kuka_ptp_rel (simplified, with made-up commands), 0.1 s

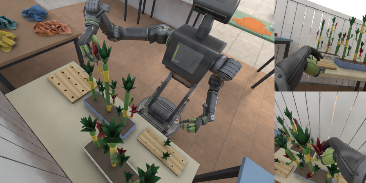R joints 70 55 -25 94 85 -87 40, 524 -279 456, 5 58 -82, 100 1 6, 5, tips 15 36 125, 24 55 125, 7 56 125, -10 43 56, -22 42 51. L joints -43 0 22 111 129 -50 -71, 269 213 74, 57 -74 -35, -76 -32 -56, 28, tips 14 -25 125, 24 -68 125, 6 -69 125, -10 -41 66, -21 -40 59. Torso joints 358. Base. Camera 813 142 872, -53 -31 -79, -64 76 13

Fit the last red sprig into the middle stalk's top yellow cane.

R: PTP_REL {A1 -0.05, A2 -0.28, A3 -0.28, A4 0.54, A5 -0.39, A6 0.02, A7 0.62}
R: GRIP(0.0)
L: GRIP(28.4)
